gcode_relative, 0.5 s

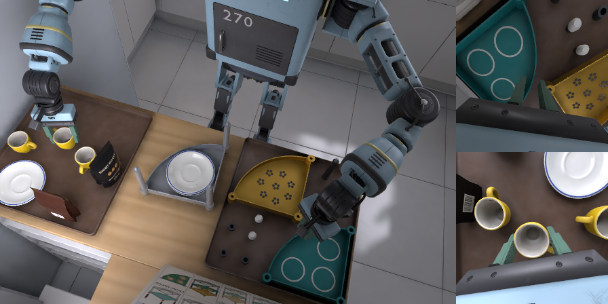R 550 -435 934, 23 11 -97, 42 -91 0, 60. L 548 345 945, 11 -9 -99, -67 -75 -1, 26. Base. Camera 912 201 1931, -46 -13 -88, -37 93 5

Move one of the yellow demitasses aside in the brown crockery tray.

T1 G91 G1 X-67.9 Y59.6 Z-2.4 A-0.2 B-0.2 C-0.1 S50.1
